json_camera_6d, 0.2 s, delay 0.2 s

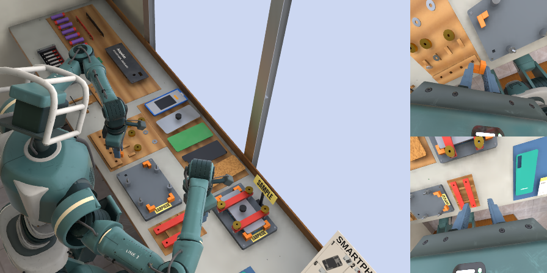R -20 227 1590, -4 64 76, 53 66 -53, 40. L -299 51 1849, -5 64 76, -14 75 -64, 23. Base. Camera 1545, 5 -64 -77
{"right": {"position": [-0.020, 0.227, 1.590], "rotation": [0.845, -0.385, 0.373, 0.534, 0.661, -0.527], "gripper": 0.040}, "left": {"position": [-0.299, 0.051, 1.849], "rotation": [0.989, 0.142, -0.051, -0.141, 0.753, -0.643], "gripper": 0.023}, "base": [0.000, 0.000, 0.000]}

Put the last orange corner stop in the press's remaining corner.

{"right": {"position": [-0.020, 0.227, 1.590], "rotation": [0.845, -0.384, 0.373, 0.534, 0.661, -0.527], "gripper": 0.040}, "left": {"position": [-0.274, 0.092, 1.842], "rotation": [0.695, 0.573, -0.433, -0.717, 0.511, -0.474], "gripper": 0.019}, "base": [0.000, 0.000, 0.000]}
